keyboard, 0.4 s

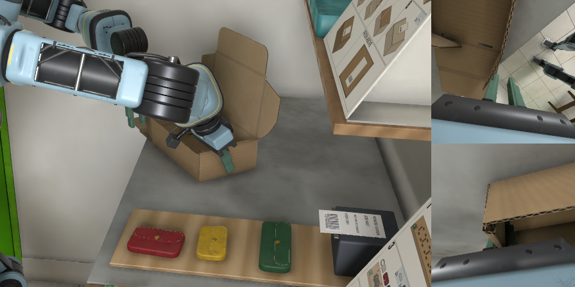R 55 668 1278, 39 89 22, -53 2 85, 9. L -174 650 1469, 7 100 4, -85 8 -53, 20. Base. Camera 694, 2 43 90, 100 -4 0

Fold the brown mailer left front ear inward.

R> x9 L> d26 r1 s17 z49
